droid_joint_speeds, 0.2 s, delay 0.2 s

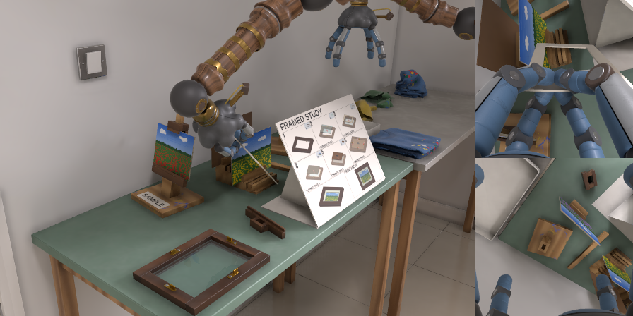R joints 37 64 -65 97 65 -116 -41, 717 -195 1131, 0 0 -100, 0 100 0, 195, tips 0 -110 179, 109 0 179, 0 109 179, -109 0 179. L joints 5 87 122 81 -74 -108 -57, 661 446 999, 26 -77 -59, -88 -44 20, 3, tips 0 12 177, 12 1 177, 0 -11 177, -11 -1 178. Torso joints 455. Base. Camera -210 1306 1433, 66 -65 -37, -70 -71 0

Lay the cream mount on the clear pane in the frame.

[0.00, 0.00, 0.00, 0.00, 0.00, 0.00, 0.00, 0.00, 0.000, 0.000, 0.000, 0.000, 0.000, 0.000, 0.000, 0.000, 0.000, 0.000, 0.000, 0.000, -0.16, 0.14, -0.41, 0.27, -0.17, 0.27, 0.01, 1.00, 0.000, 0.000, 0.000, 0.000, 0.000, 0.000, 0.000, 0.000, 0.000, 0.000, 0.000, 0.000, 0.000, 0.000, 0.000, 0.00]
